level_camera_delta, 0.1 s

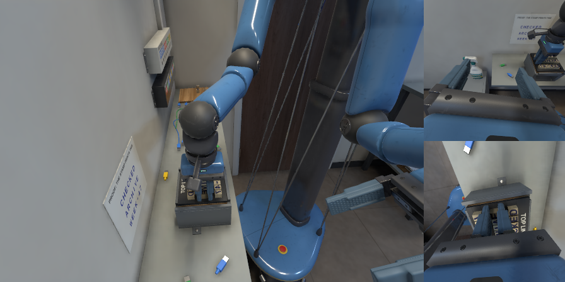R -34 439 365, 0 100 0, -100 0 -6, 17. L 174 260 146, -91 42 -6, 1 16 99, 94. Base. Camera 552, -2 59 80, 100 3 0

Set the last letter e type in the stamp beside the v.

R500502500500500500496 L500500500 B500500500
